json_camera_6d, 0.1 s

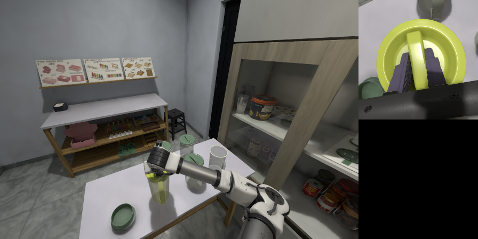R -105 238 632, -16 48 86, 96 -14 26, 21. Base. Head 14 29. Camera 1472, 0 -88 -48
{"arm": {"position": [-0.105, 0.238, 0.632], "rotation": [-0.246, -0.867, 0.434, 0.956, -0.143, 0.256], "gripper": 0.021}, "base": [0.000, 0.000, 0.000], "head": [0.251, 0.499]}

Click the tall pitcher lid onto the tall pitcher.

{"arm": {"position": [-0.106, 0.241, 0.634], "rotation": [-0.246, -0.867, 0.434, 0.956, -0.142, 0.256], "gripper": 0.045}, "base": [0.000, 0.000, 0.000], "head": [0.251, 0.499]}
